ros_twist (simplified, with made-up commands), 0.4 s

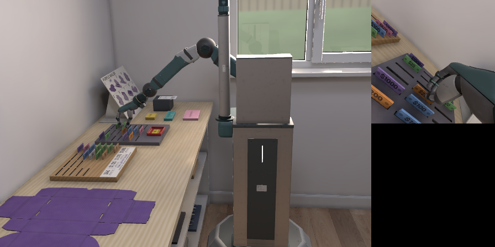R 51 705 59, 0 17 -99, 1 98 17, 9, tips 15 35 125, 24 59 125, 7 59 126. Base. Camera -1861 86 698, 94 14 -31, 14 -99 -4

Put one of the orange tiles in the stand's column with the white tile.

twist: {linear: {x: -0.001, y: -0.001, z: -0.031}, angular: {x: 0.00, y: 0.01, z: 0.00}}
gripper: {position: 0.009}
thumb: {thumb_x: 0.000, thumb_y: 0.000, thumb_z: 0.000}
index: {index_x: 0.000, index_y: 0.000, index_z: 0.000}
middle: {middle_x: 0.000, middle_y: 0.000, middle_z: 0.000}
cmd_vel: {linear: {x: -0.001, y: 0.000}, angular: {z: 0.000}}
